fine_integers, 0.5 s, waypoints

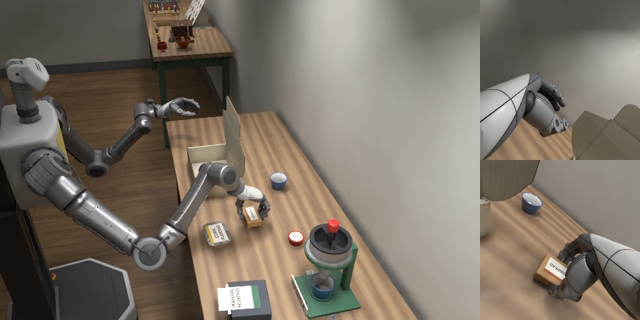R 711 -358 843, 0 1 -100, 100 -10 -1, 51, tips 13 18 134, 25 85 135, 7 85 135, -11 85 132. L 684 210 1000, 70 -70 -16, -71 -66 -23, 25, tips 15 -30 134, 25 -71 135, 7 -72 136, -11 -72 131. Base. Camera 220 -1410 1832, 33 77 -55, 92 -38 1
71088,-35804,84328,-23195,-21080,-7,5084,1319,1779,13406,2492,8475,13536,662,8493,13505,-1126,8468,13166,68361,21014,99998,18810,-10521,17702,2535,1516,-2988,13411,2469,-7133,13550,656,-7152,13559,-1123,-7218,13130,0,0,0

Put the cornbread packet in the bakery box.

67385,-29084,89880,-24252,-19986,-1,3579,1424,2987,13266,2454,7822,13468,653,8110,13440,-1125,8266,13149,68346,21028,99997,18807,-10517,17702,2521,1474,-2986,13412,2469,-7146,13588,652,-7128,13491,-1124,-7215,13133,-8,-14,0
